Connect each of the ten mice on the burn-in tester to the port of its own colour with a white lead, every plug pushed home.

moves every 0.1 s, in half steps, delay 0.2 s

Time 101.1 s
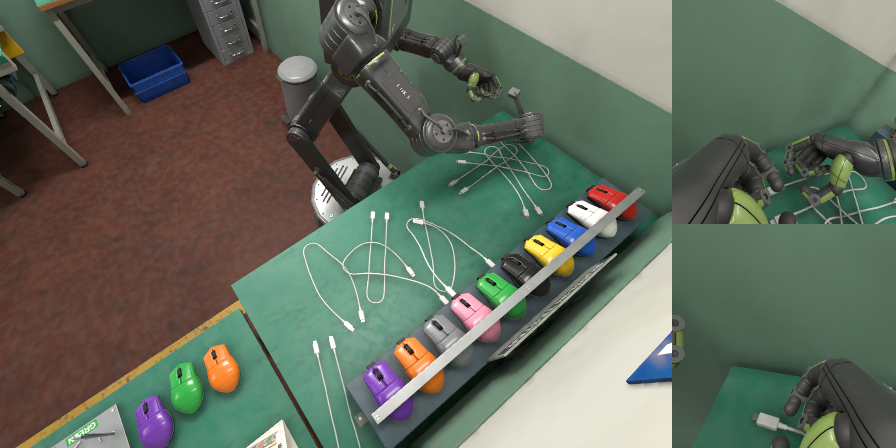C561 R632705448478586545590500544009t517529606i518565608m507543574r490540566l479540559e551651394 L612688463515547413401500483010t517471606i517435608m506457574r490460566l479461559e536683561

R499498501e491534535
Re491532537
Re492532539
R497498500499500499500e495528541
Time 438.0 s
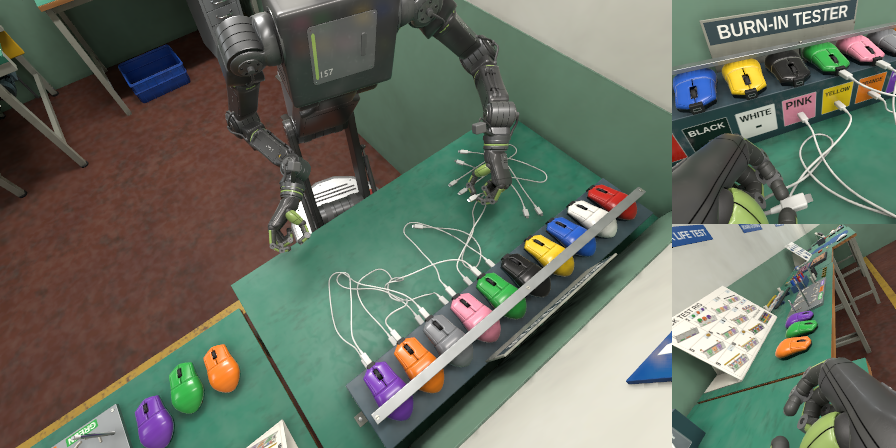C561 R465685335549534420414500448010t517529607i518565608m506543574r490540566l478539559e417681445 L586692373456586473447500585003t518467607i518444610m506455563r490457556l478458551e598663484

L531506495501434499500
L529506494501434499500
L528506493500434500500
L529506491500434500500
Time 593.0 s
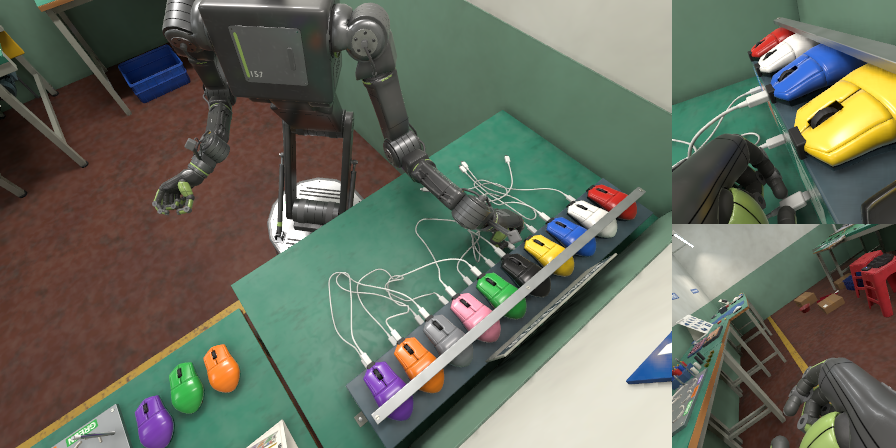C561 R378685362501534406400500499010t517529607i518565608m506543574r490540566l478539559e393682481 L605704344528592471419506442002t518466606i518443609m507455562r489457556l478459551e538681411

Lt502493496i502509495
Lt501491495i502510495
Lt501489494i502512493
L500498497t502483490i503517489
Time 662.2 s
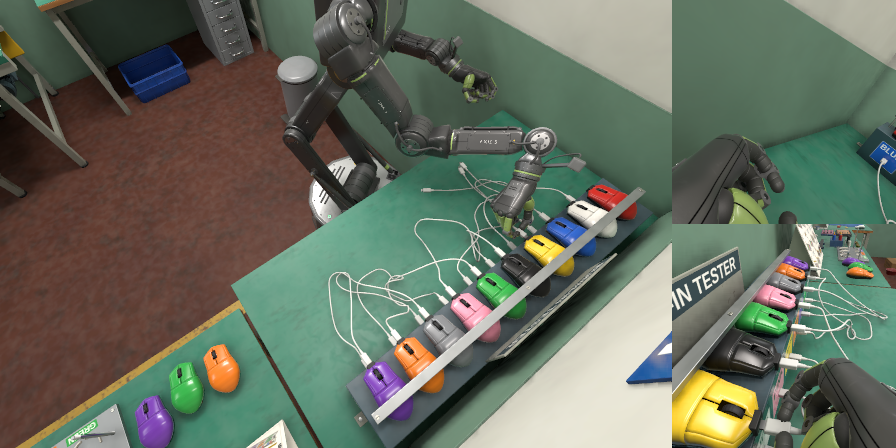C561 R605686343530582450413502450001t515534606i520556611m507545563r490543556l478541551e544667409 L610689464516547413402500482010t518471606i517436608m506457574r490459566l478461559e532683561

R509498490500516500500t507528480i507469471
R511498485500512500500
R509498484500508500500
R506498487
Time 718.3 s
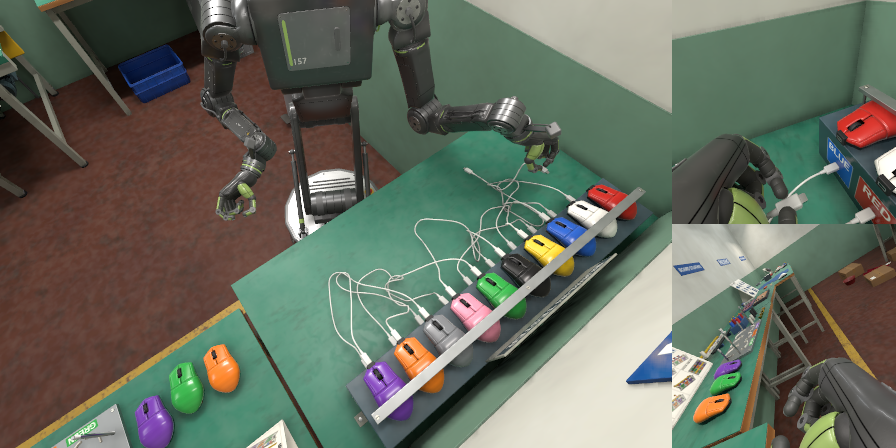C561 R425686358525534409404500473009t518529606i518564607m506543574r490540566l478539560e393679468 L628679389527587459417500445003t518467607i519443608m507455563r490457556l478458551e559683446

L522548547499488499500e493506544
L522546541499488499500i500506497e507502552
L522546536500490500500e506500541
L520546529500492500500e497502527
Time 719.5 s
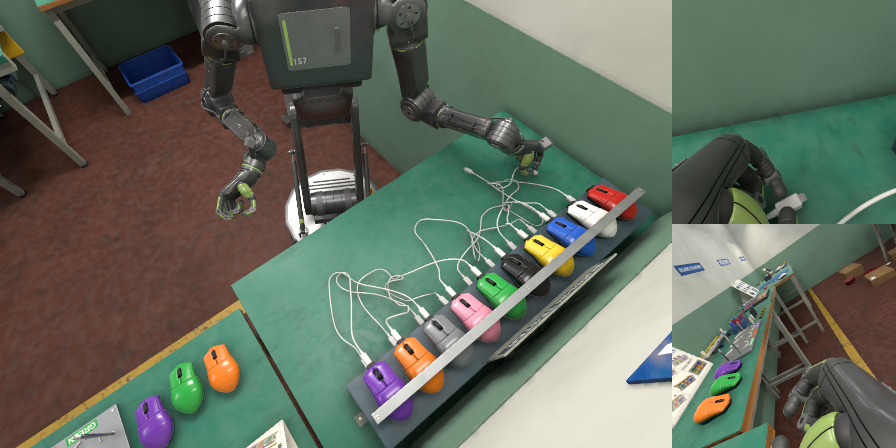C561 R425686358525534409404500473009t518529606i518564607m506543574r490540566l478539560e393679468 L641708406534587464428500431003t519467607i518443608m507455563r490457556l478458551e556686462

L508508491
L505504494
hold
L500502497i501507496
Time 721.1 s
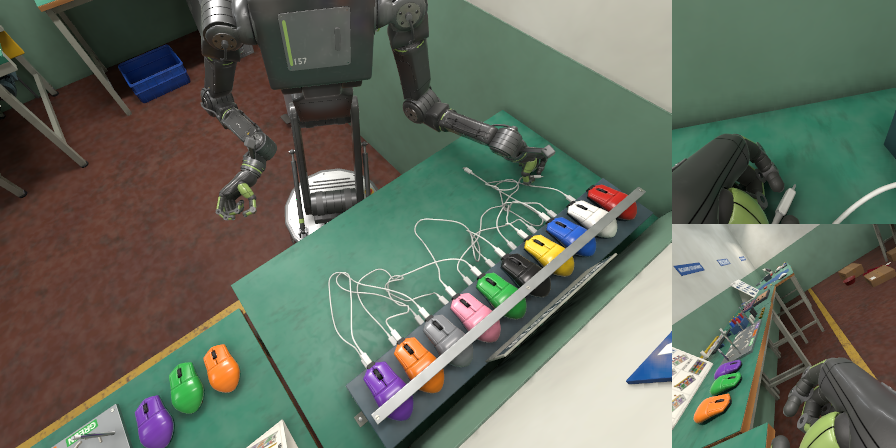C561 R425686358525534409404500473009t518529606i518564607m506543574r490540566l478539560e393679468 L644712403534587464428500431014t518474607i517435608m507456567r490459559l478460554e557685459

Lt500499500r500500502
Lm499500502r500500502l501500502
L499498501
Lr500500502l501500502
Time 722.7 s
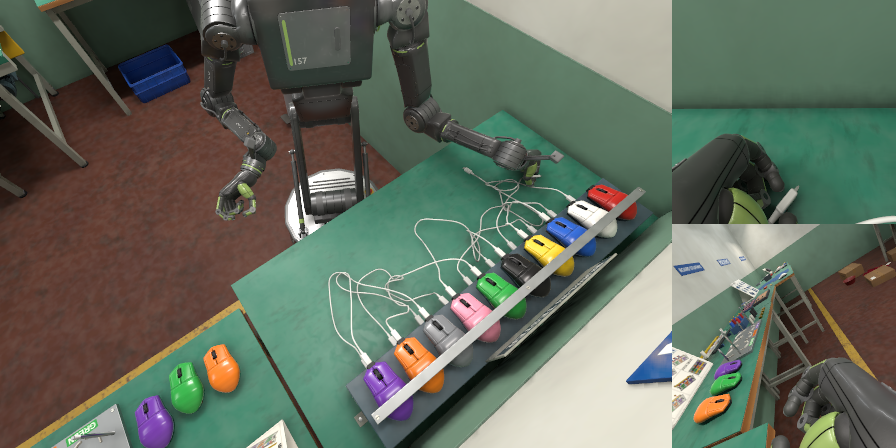C561 R425686358525534409404500473009t518529606i518564607m506543574r490540566l478539560e393679468 L643712403545586477454500411011t518471607i518435608m506456574r490460566l478461559e557684447

hold
hold
L501500501
L501502501t500495500i500505500
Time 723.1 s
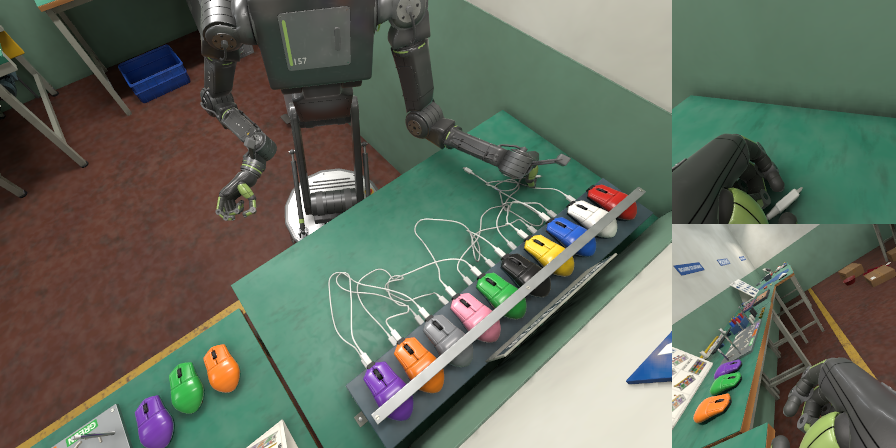C561 R425686358525534409404500473009t518529606i518564607m506543574r490540566l478539560e393679468 L643712403548586484469500405011t517471606i518435608m506456574r490460566l478461559e557682440

hold
Li500505500
Li501505500
Li501505500
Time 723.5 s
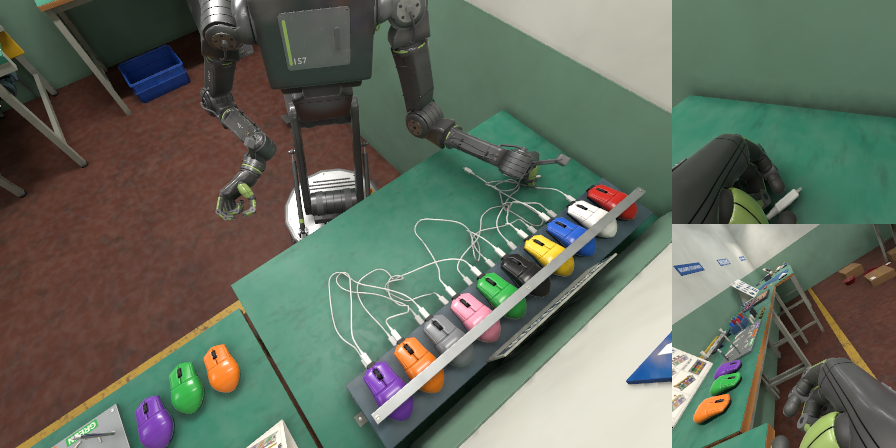C561 R425686358525534409404500473009t518529606i518564607m506543574r490540566l478539560e393679468 L643712403548586484468500405007t518469607i518438608m506456574r490460566l478461559e558682440

Lt500497500i501505500
Lt499497500i500505500
Lt499496500i500505500
Lt499499499i500502499
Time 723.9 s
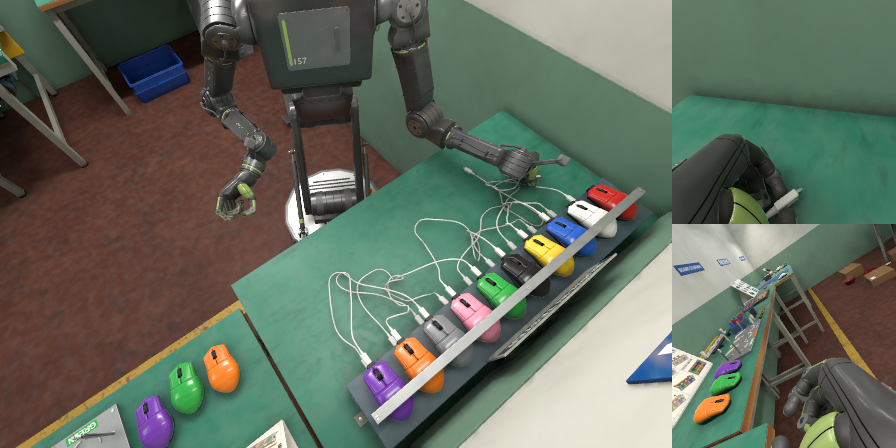C561 R425686358525534409404500473009t518529606i518564607m506543574r490540566l478539560e393679468 L643712403548586484468500405002t518467607i519443608m506456574r490460566l478461559e558682440

Lt500496497i501505496m500500499r500500498l501500499
Lt501492496i502508495m500500497r500500497l501500497
Lt501491496i502509495
Lt500495498i501506497m500500497r500500497
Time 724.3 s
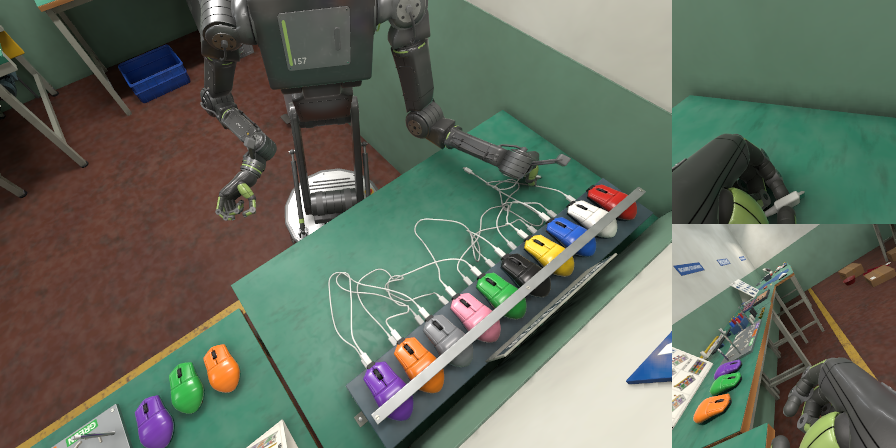C561 R425686358525534409404500473009t518529606i518564607m506543574r490540566l478539560e393679468 L643712403548586484468500405000t518466606i519445608m506456574r490460566l478461559e558682440

Li500505497m500500497r500500497l501500498
Lt500497499i500504498m501500497l500500498
Lt500496499m501500497r500500497l500500498
Li501505497m500500497l500500498
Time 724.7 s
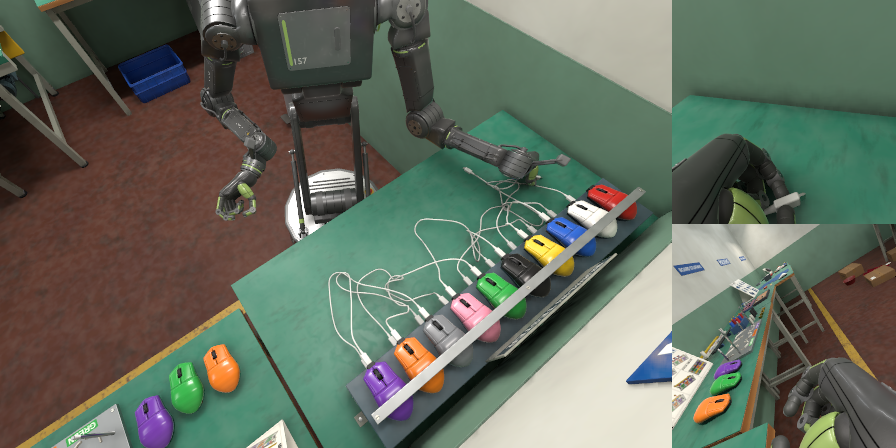C561 R425686358525534409404500473009t518529606i518564607m506543574r490540566l478539560e393679468 L643712403548586484468500405000t518465606i519446608m506456570r490460563l479460556e558682440

L499496501i501504498m500500497r500499498l500499498
L499484501m500499498
L494472497
L478458483497506500500r500498499
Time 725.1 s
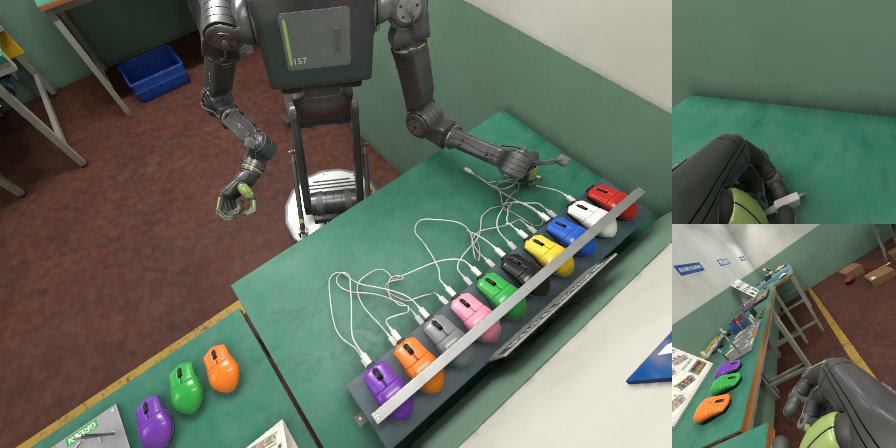C561 R425686358525534409404500473009t518529606i518564607m506543574r490540566l478539560e393679468 L643712403548586484468500405000t518465606i519446608m507456566r490460560l479460554e558682440

L456454468499512501500
L432460456500516500500
L418470445500520497500e460510499
L415476442500522497500t500496498i500505497
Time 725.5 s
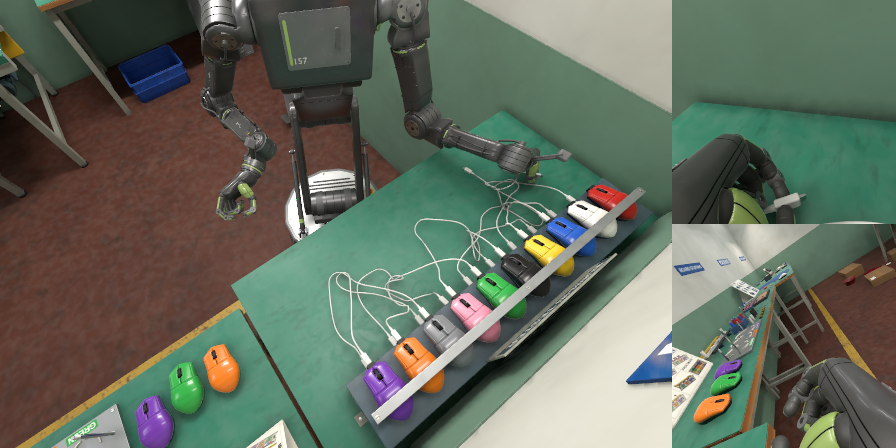C561 R425686358525534409404500473009t518529606i518564607m506543574r490540566l478539560e393679468 L638705400547587482464499407000t517465606i519446609m507455565r490458558l478459553e555682439

L415476442500524500500t501495498i501506497m500500499r500500499l500499499
L416476444500522500500t501494497i501507496r500499498
L415476442500522500500t501495498i501506496m500500498
L415476442500522500500t501496499i500504497m500500499e467500489
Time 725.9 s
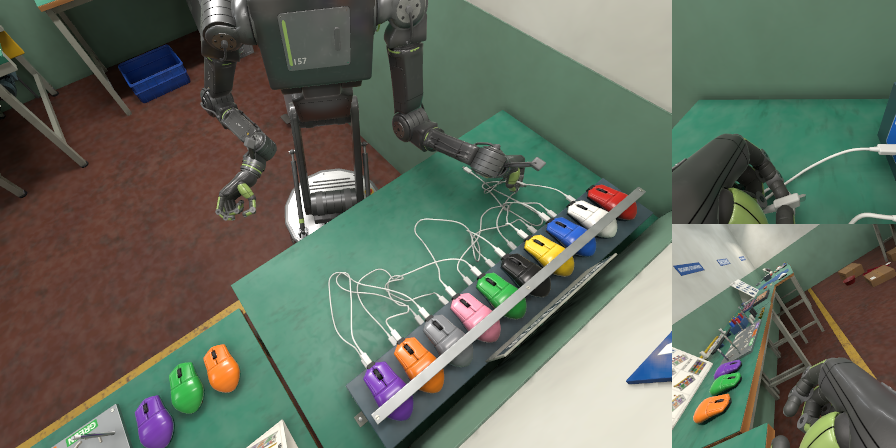C561 R425686358525534409404500473009t518529606i518564607m506543574r490540566l478539560e393679468 L620699387544586474449500414000t517465606i519446609m507455565r490458558l478459553e546684438

L419478444497522500500m500500501r500500501e471498490
L432480453497520500500t501495498i501505497m500500501e481498491
L450486466500514500500t501496498e493498493
L475492483m500500501
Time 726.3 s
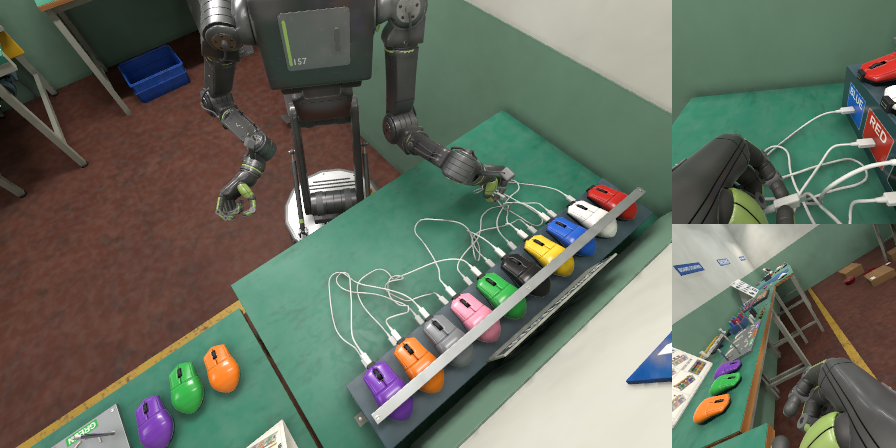C561 R425686358525534409404500473009t518529606i518564607m506543574r490540566l478539560e393679468 L601694374540586467436500424000t517465606i519446609m507455563r490457556l478458552e538684436

L493496496499502501500l501501501
Lt501496499r500501500
hold
hold
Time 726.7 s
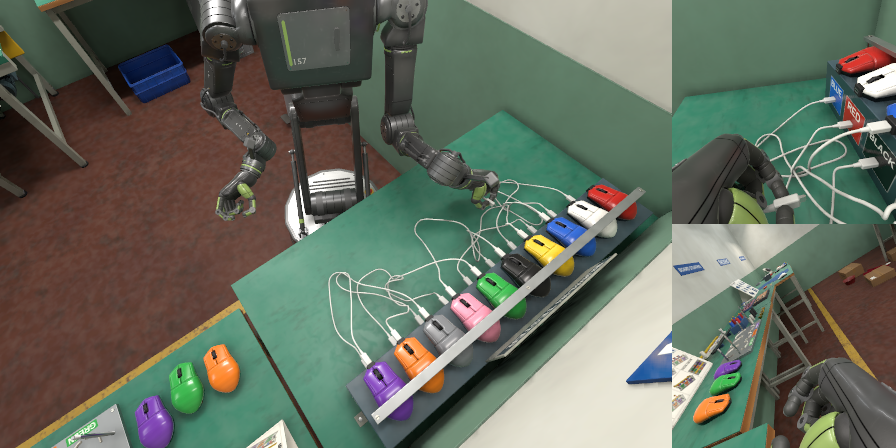C561 R425686358525534409404500473009t518529606i518564607m506543574r490540566l478539560e393679468 L594692369537586464431500428000t517465606i519446609m507456565r490457557l478459552e537684434

hold
L501500501
hold
L501500501
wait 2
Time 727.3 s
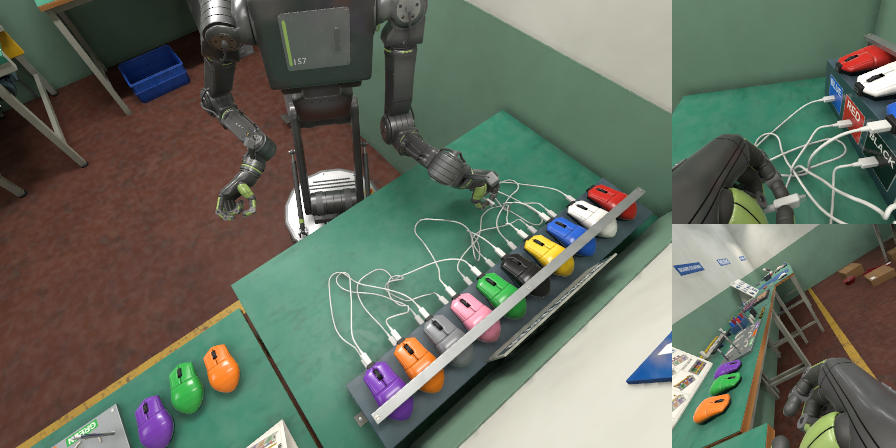C561 R425686358525534409404500473009t518529606i518564607m506543574r490540566l478539560e393679468 L594692369537586464431499428000t517465606i519446609m507455565r490458558l479459553e537684435

L501498501 B500501501
B498503510
B496508527
L503498503500500500500 B494513544
L504500504 B492517556
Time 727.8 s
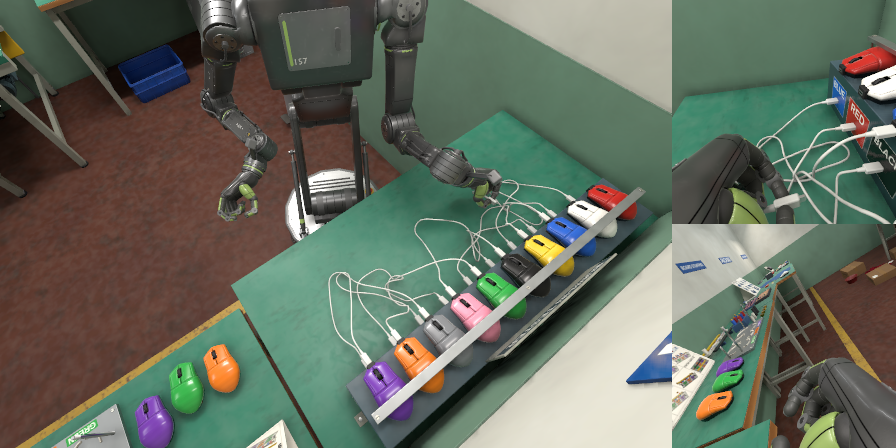C561 R428686357527534410404500471009t518529606i518564607m506543574r490540566l478539560e393679468 L597692372538586465432500427000t517465606i519446609m507455565r490458558l479459553e538684435

B491518561
B491517558
B492514548
B495510533
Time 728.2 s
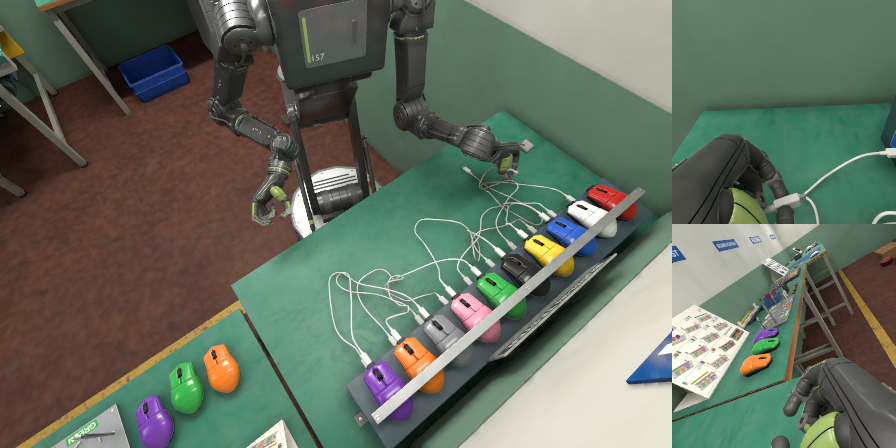C561 R455686355542534416410500455009t518529606i518564607m506543574r490540566l478539560e400679458 L619692398543586472446500416000t517465606i519446609m507455565r490458558l479459553e548684449

B498504515
hold
hold
hold
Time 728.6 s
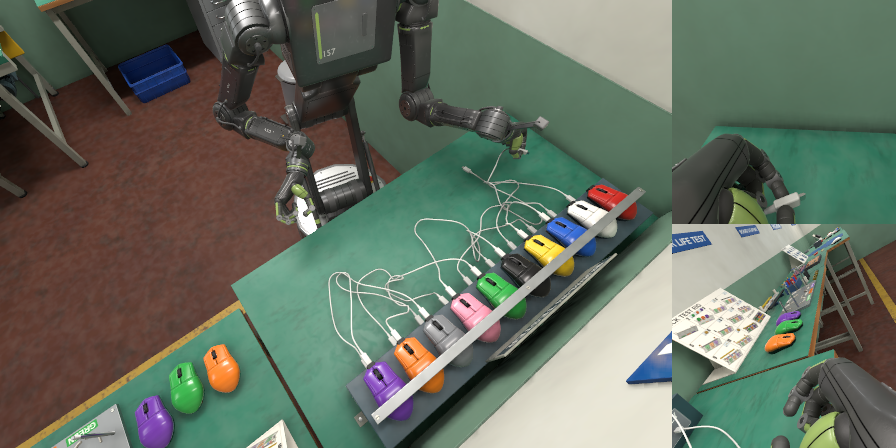C561 R467686355549534420414500448009t518529606i518564607m506543574r490540566l478539560e406679453 L627692413545586475453499412000t518465606i519446609m507455565r490458558l479459553e554684459

hold
hold
hold
hold
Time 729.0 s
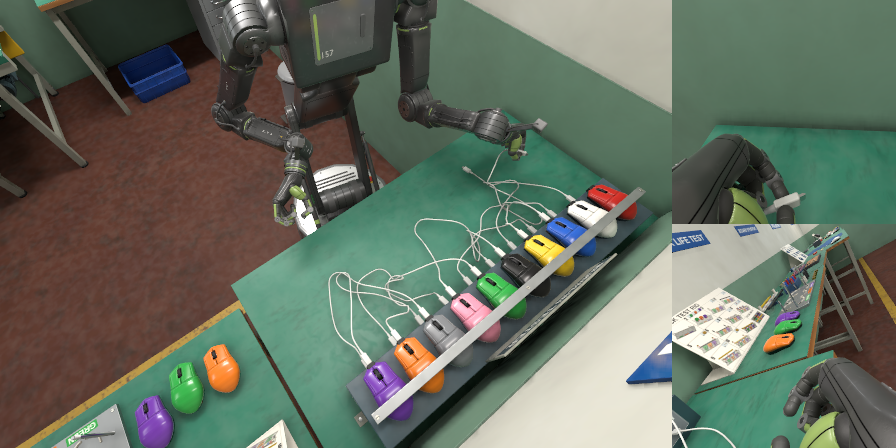C561 R466686355549534420414500448009t518529606i518564607m506543574r490540566l478539560e406679453 L626692411545586475453500412000t518465606i519446609m507455565r490458558l479459553e553684459

hold
L500492476500510500500
L503484449500524500500
L506476422499534499500
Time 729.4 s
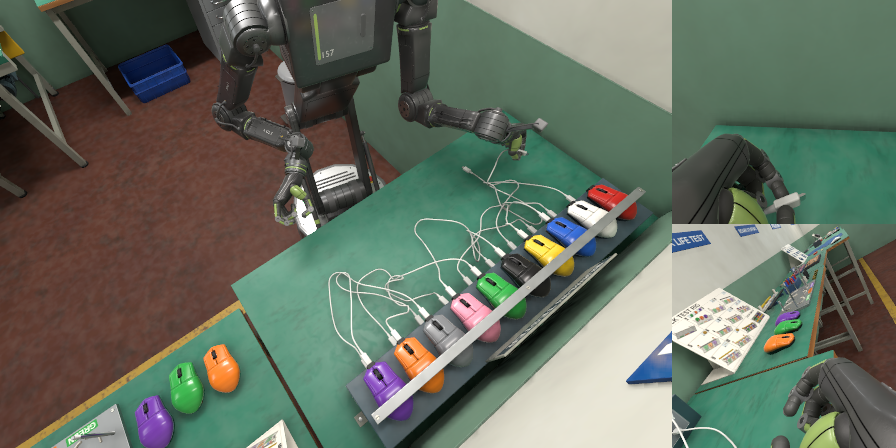C561 R466686355549534420414500448009t518529606i518564607m506543574r490540566l478539560e406679453 L627692411545586475452500412000t518465606i519446609m507455565r490458558l479459553e554684459

L506470403499542499500t499496498
L509474403499542499500
L512480409499538501500t500495498i501506497m500500499l500499499e544478475
L518492423497530503500t500494497i501507496r499499499e563476484
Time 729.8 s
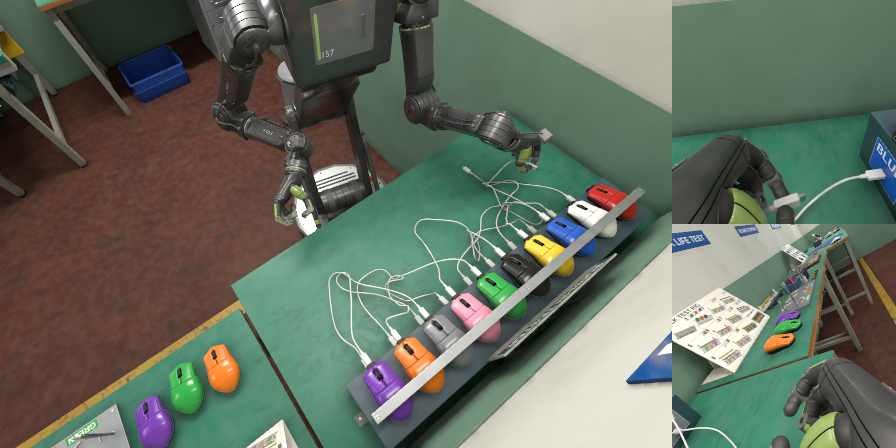C561 R466686355549534420414500448009t518529606i518564607m506543574r490540566l478539560e406679453 L628688395539585465433500426000t517465606i519446609m507455565r490458558l479459553e557681453

L526502438496522504500t501494497m500500498e565476491
L527508455496512504500t501493497i502508495e555478493
L523508472499506504500t501492496i502509494r500500499l500500499e542480495
L512506487t501493497i502508495e524488500
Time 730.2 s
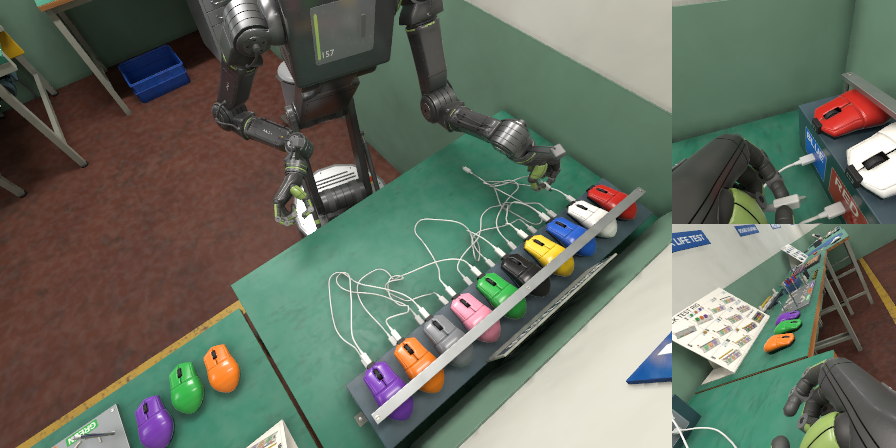C561 R467686355549534420414500448009t518529606i518564607m506543574r490540566l478539560e406679453 L632686376528585456417498444000t516465606i519446609m507455564r490457557l478458552e568676449

Lt501494498i501507496m500499500
Lt501497498i501505497
Li500504497m500500501r500500501l501500501
hold
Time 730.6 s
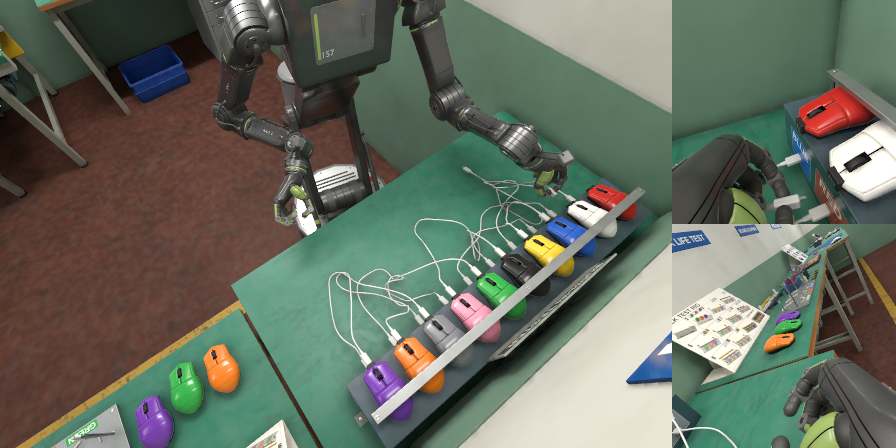C561 R467686355549534420414500448009t518529606i518564607m506543574r490540566l478539560e406679453 L634687373526586455417496445000t517465606i520446609m507455563r490457556l478459551e574673448

Lt501496499m500501502
hold
L500496500495498509500
L503496500487494521500e517490496
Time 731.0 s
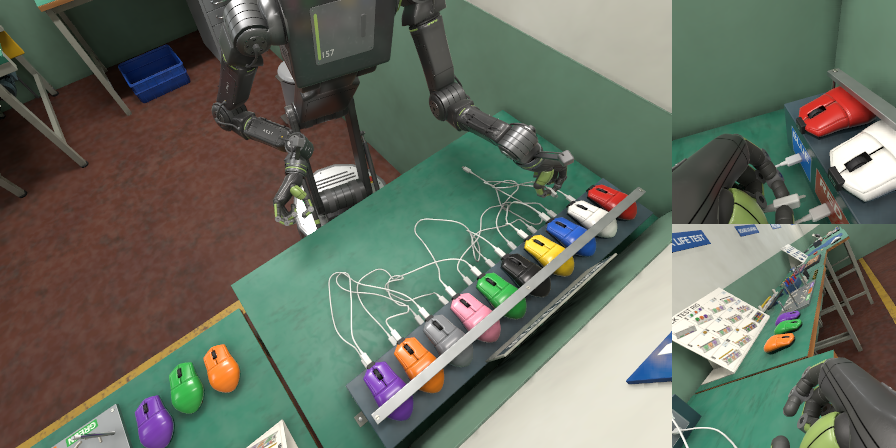C561 R467686355549534420414500448009t518529606i518564607m506543574r490540566l478539560e406679453 L634687373526586455417496445000t517465606i519446608m507456564r490457557l479459552e574673448

L504496498479490535500
L507496498474486547500i501505497l500500501e518482486
L505496497469486553500r500500501e525482493
L504496498468490554500
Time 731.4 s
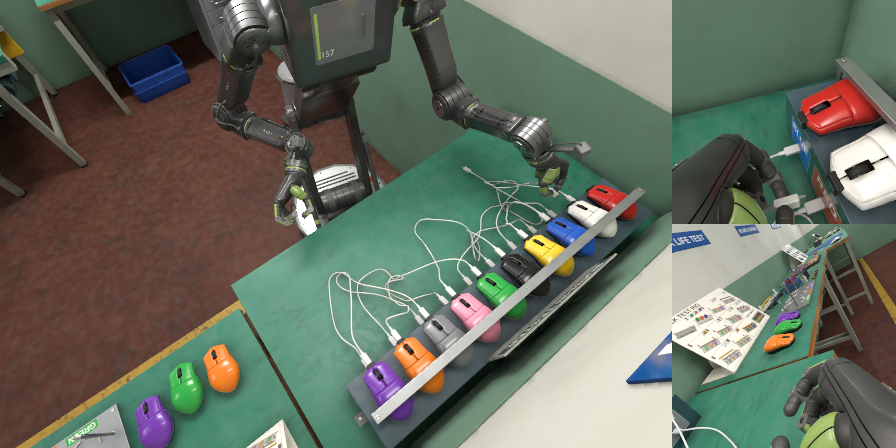C561 R467686355549534420414500448009t518529606i518564607m506543574r490540566l478539560e406679453 L634687372512583446423473442000t517465606i519446608m507456565r490457557l479459552e576671447

L501498501465494554500t501495498i501506497m500500499r500500499
L500498500462498554500t500496498i500505497l500500499
L499498501463500553500t501497499r500500499
L499500501463500553500l501500500
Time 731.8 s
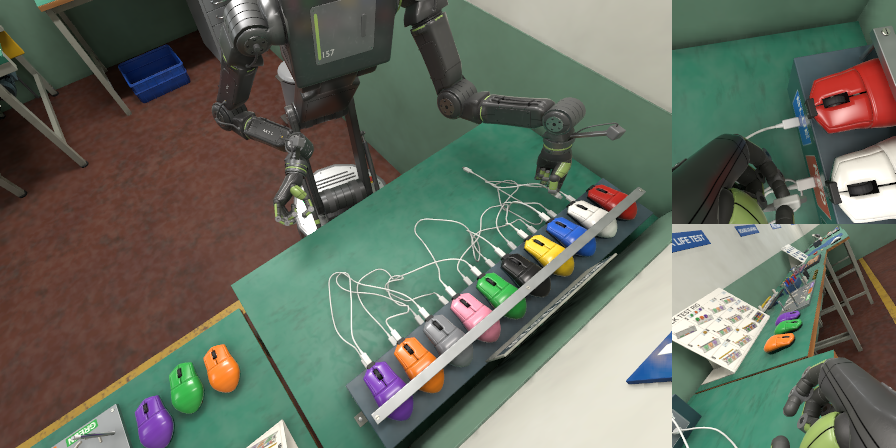C561 R467686355549534420414500448009t518529606i518564607m506543574r490540566l478539560e406679453 L634686370484566426446432451000t517465606i520446609m507456565r490457558l478459553e579669445

L499500501463500553500t501496499m500500501r500500501
L499498501463500553500
L497498503467500546500
L496498502474498535500
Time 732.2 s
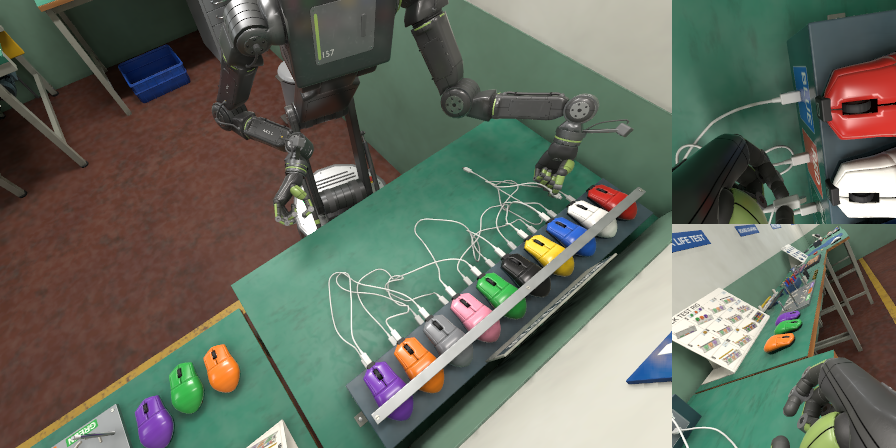C561 R467686355549534420414500448009t518529606i518564607m506543574r490540566l478539560e406679453 L633685370463531412480405475000t517465606i519446609m507456564r490458557l479459552e581667444

L497498500483498522500
hold
hold
hold
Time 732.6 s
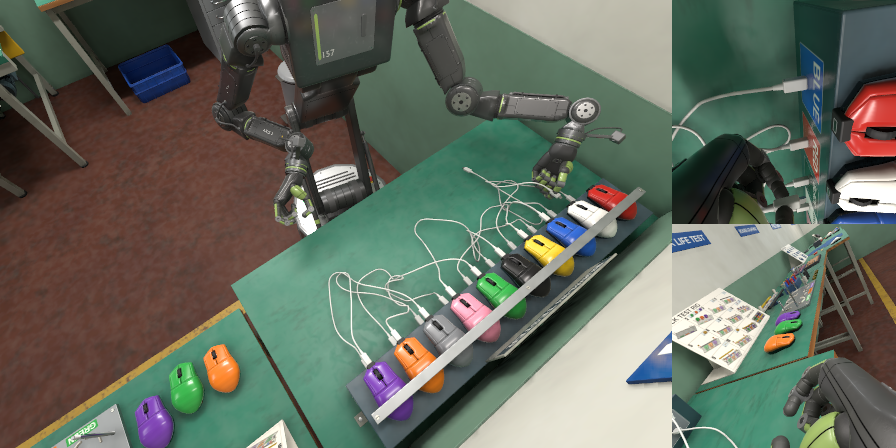C561 R467686355549534420414500448009t518529606i518564607m506543574r490540566l478539560e406679453 L633684369459506409503400492000t517465606i519446609m507456565r490458558l479459552e583665444

hold
hold
L496498502
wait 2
L500498500
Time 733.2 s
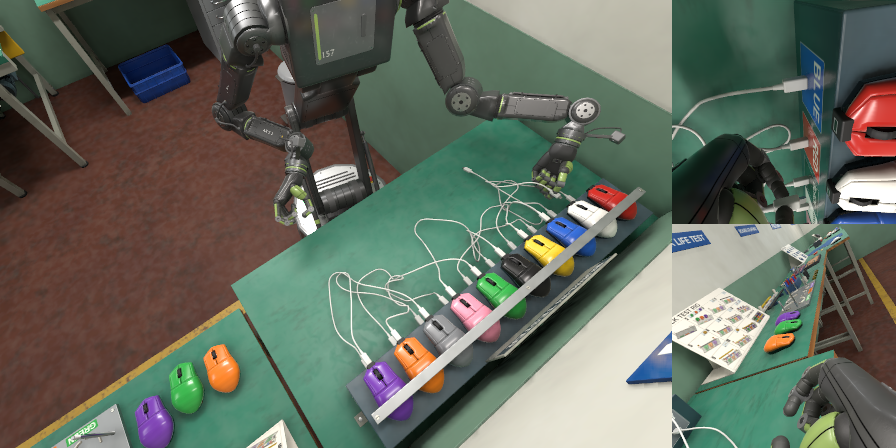C561 R467686355549534420414500448009t518529606i518564607m506543574r490540566l478539560e406679453 L633684369459507409502400492000t516465606i519446609m507456565r490458558l479459552e583665444

L508498494501500496500t501494497i501506496
L515498486501500490500i501507496m500499499r500500499l500500499
L515496486t502493497
L509496490m500499498r500499498
L505496491
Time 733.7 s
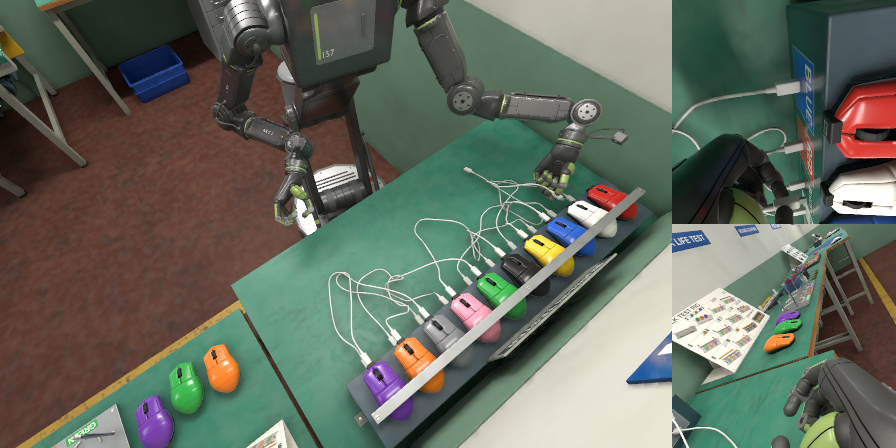C561 R467686355549534420414500448009t518529606i518564607m506543574r490540566l478539560e406679453 L635685368460508409499400491000t516465606i519446609m507456565r490458558l479459552e584664443

L503498494
L503496494
L503498494
L503498497
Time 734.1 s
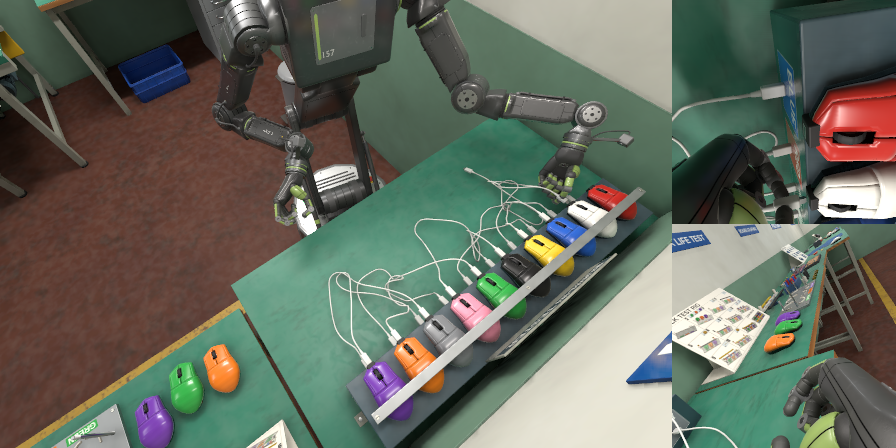C561 R467686355549534420414500448009t518529606i518564607m506543574r490540566l478539560e406679453 L636684365460509409498400491000t516465606i519446609m507455563r490457556l478459551e586662442

Lt502492497i502509495
L501496499t502491496i502510494
Lt502489495i502511493
Lt503488494i502512491
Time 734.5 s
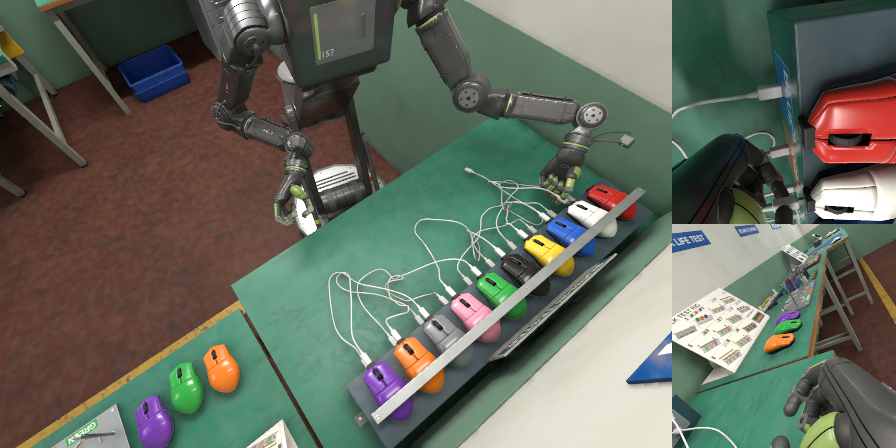C561 R467686355549534420414500448009t518529606i518564607m506543574r490540566l478539560e406679453 L637684365460509409498400491000t516465606i519446609m507455563r490457556l478459551e587661442

Lt503487493i501513490
Lt503486493i501514490
L496498504t504486493
L495498506
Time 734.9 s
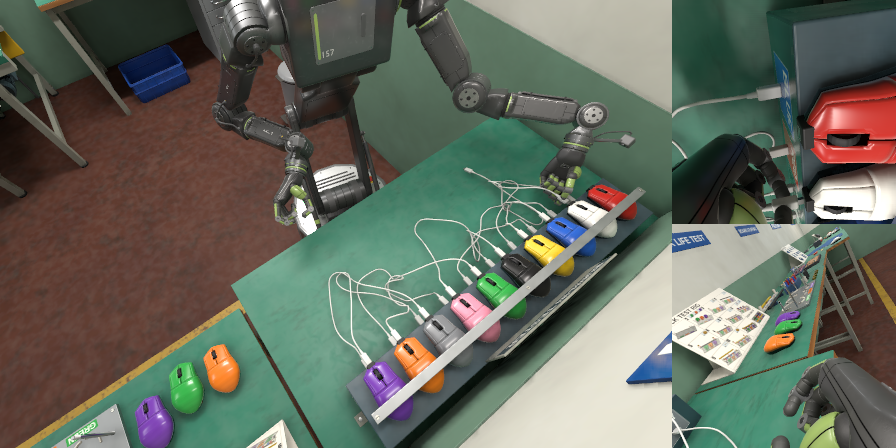C561 R467686355549534420414500448009t518529606i518564607m506543574r490540566l478539560e406679453 L637684365460509409498400491000t515464606i519446609m507455563r490457556l478459551e587661442

Lt504489495i502512492l500499499
Lt503493497i501508495m500500499
L499498501t503494497
L501498499i501507495
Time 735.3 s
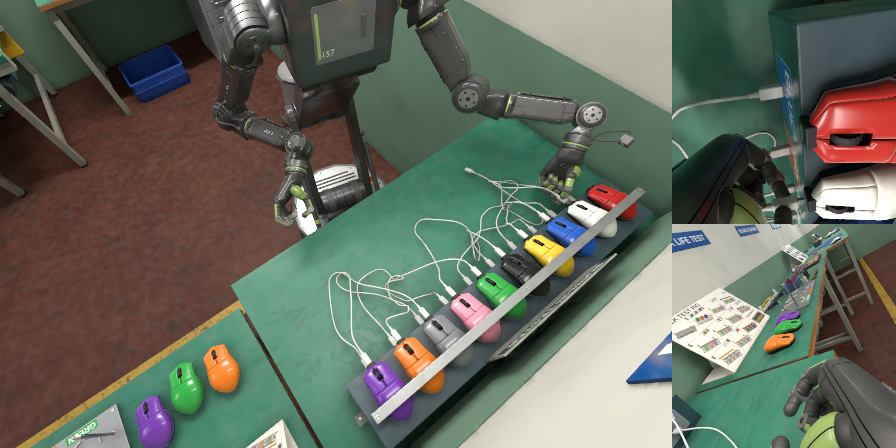C561 R467686355548534420414500448009t518529606i518564607m506543574r490540566l478539560e406679453 L637684365460509409498400491000t516464606i519446609m507455563r490457556l478458551e587661442

L503498497
L503498497m500500501
Lt503491497i502509495
Lt503490496i502510494
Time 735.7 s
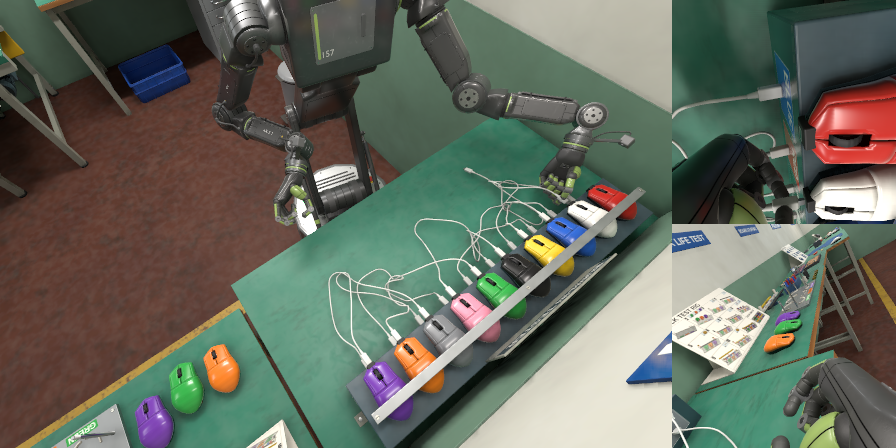C561 R467686355549534420414500448009t518529606i518564607m506543574r490540566l478539560e406679453 L637685365460509409498400491000t516465606i519446609m507455562r490457556l478458551e587661442

Lt502488495i502511493
Lt502487493i501513491
Lt503485492i501514490
hold
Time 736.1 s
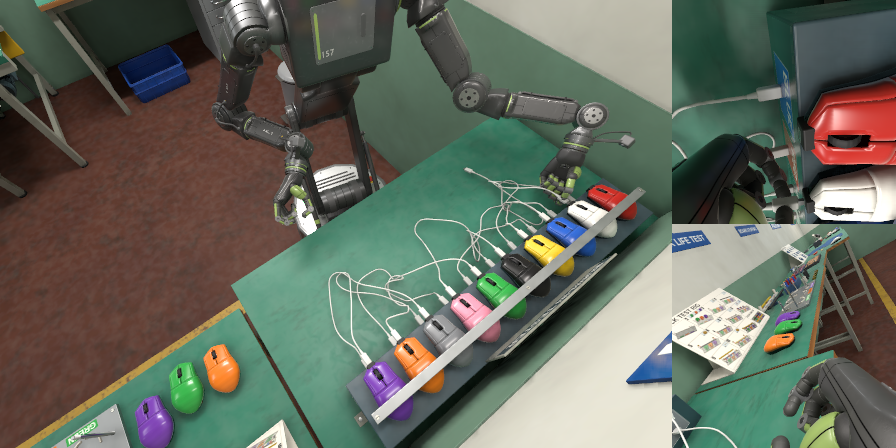C561 R467686355549534420414500448009t518529606i518564607m506543574r490540566l478539560e406679453 L637685365460509409498400491000t516465606i521446609m507455563r490457556l478458551e587661442

L497498500
L496498504
L495498506t503487493i502513491
L493498507t502491496i501510494m500500499
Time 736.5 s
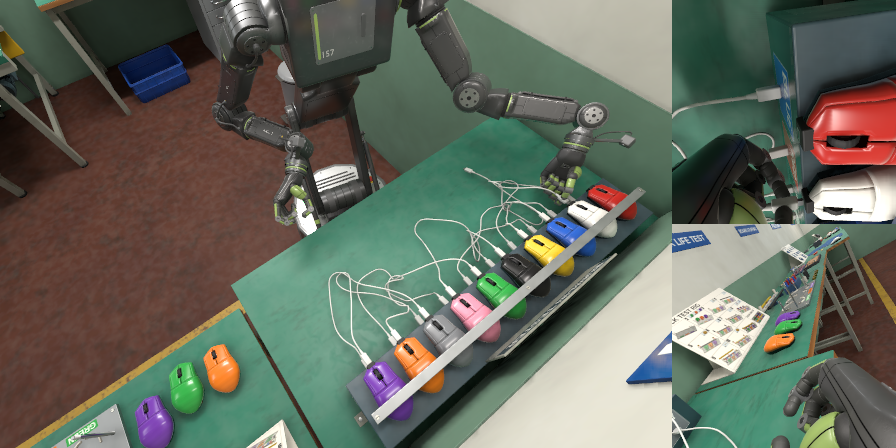C561 R467686355549534420414500448009t518529606i518564607m506543574r490540566l478539560e406679453 L637684365460509409498400491000t516464606i519446609m507455563r490457556l478458551e587661442

L493498507t502493497i501508495
hold
hold
hold
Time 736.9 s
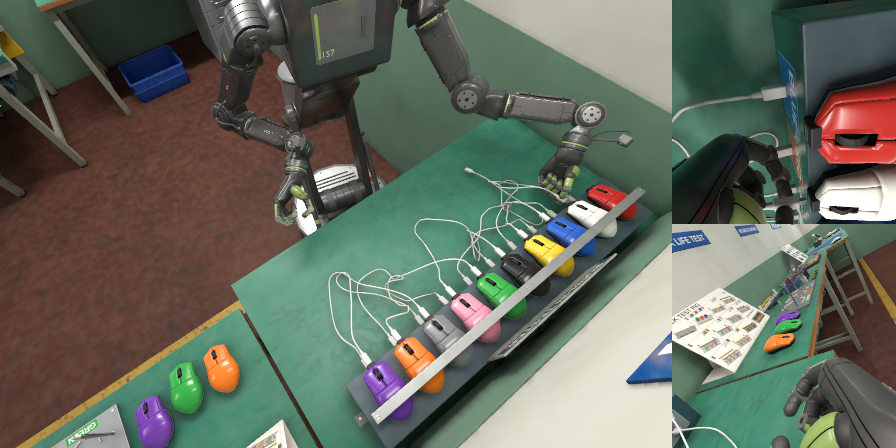C561 R467686355548534420414500448009t518529606i518564607m506543574r490540566l478539560e406679453 L636685366460509409498400491000t517464606i523447609m507455562r490457556l478458551e586662443

hold
hold
L499494501
hold
hold
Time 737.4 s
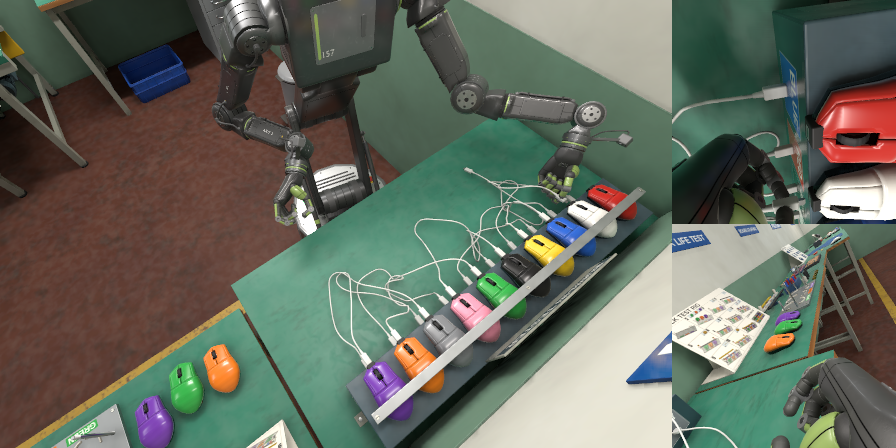C561 R467686355549534420414500448009t518529606i518564607m506543574r490540566l478539560e406679453 L636685366460509409498400491000t516465606i519446609m507455562r490457556l478458551e586662443

hold
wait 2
L499496499507500504500
L499494499512500508500
L500496500509500505500
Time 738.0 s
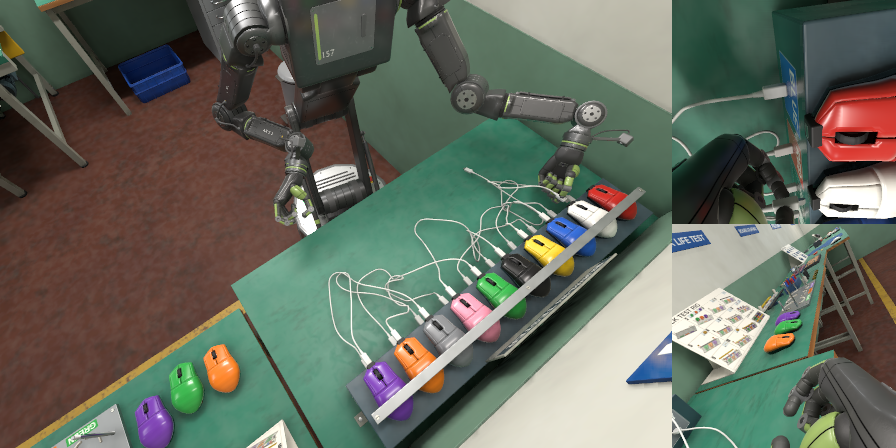C561 R467686355549534420414500448009t518529606i518564607m506543574r490540566l478539560e406679453 L636684366460509409498400491000t516465606i519446609m507455562r490457556l478458551e586662442

L501498499
hold
hold
hold
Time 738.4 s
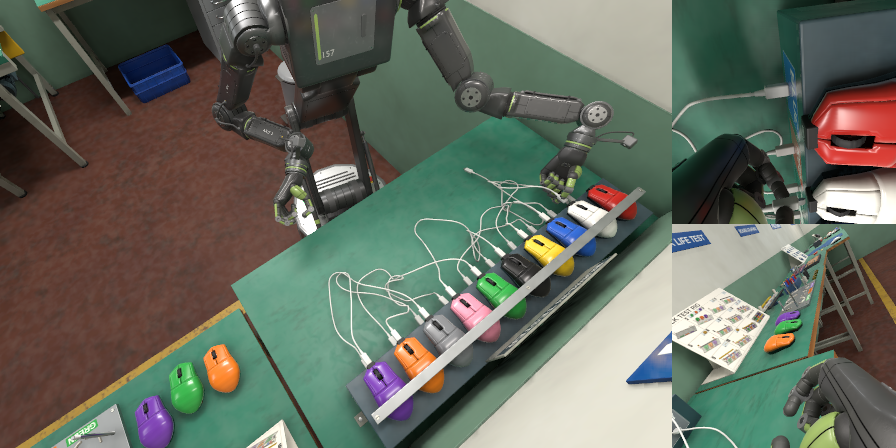C561 R467686355549534420414500448009t518529606i518564607m506543574r490540566l478539560e406679453 L637684365460513409502401485000t516465606i519446609m507455562r490457556l478458551e588659441

hold
L499498501
L500498503
hold
L500498500
L500498497
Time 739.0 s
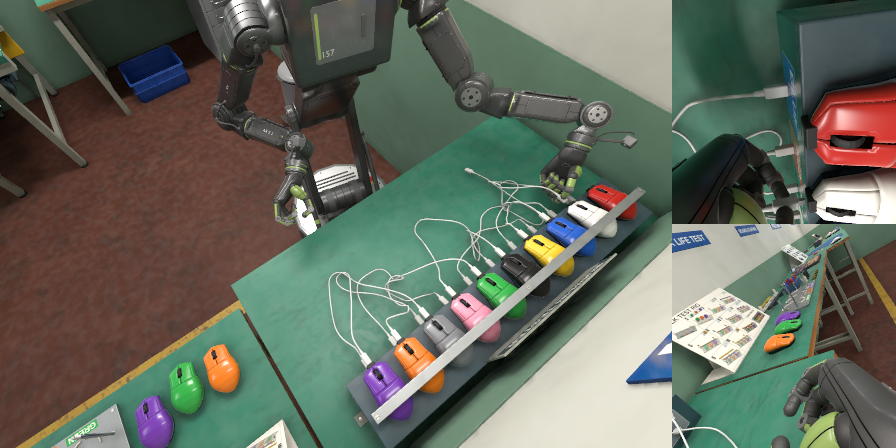C561 R467686355549534420414500448009t518529606i518564607m506543574r490540566l478539560e406679453 L637684365460513409502401485000t516465606i519446609m507455562r490457556l478458551e588659441

L500498497
L503498497
L503496497t502491496i502509495m500500501
Lt503489495i502510494
